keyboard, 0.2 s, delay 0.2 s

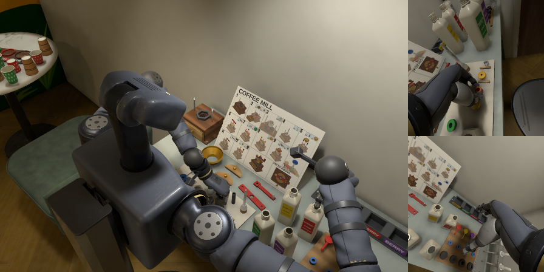R 344 799 590, 0 100 0, 70 0 71, 96, tips 15 -12 123, 21 106 124, 4 106 125, -13 107 122, -28 104 102. L 37 1109 760, -5 98 -17, -96 0 27, 4, tips 15 -32 124, 16 -59 125, 6 -44 68, -10 -40 60, -21 -39 54. Base. Camera 1939, -1 70 72, 100 1 0

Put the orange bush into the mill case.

L> r3 x4 middle 0 0 -1 ring 0 0 -1
